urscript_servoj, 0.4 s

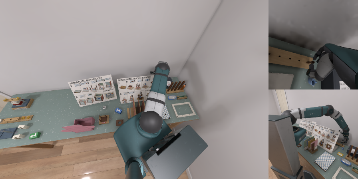R joints 50 78 58 26 0, 486 -489 59, -21 26 -94, 60 -72 -34, 9, tips 18 30 107, 18 65 108, 6 44 74. Torso joints 828. Base. Head -32 56. Camera 0 135 948, 48 -30 -83, -53 -85 0
servoj([0.8781, 1.3624, 1.0210, 0.4544, -0.0018])
rq_move(230)
set_thumb([0.018, 0.030, 0.107])
set_index([0.018, 0.065, 0.108])
set_middle([0.006, 0.044, 0.074])
set_torso([0.828])
set_base([0.000, 0.000, 0.0000])
set_head([-0.5640, 0.9739])

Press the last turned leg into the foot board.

servoj([0.8784, 1.3644, 1.0213, 0.4496, -0.0021])
rq_move(248)
set_thumb([0.018, 0.035, 0.107])
set_index([0.018, 0.060, 0.108])
set_base([0.000, 0.000, 0.0006])
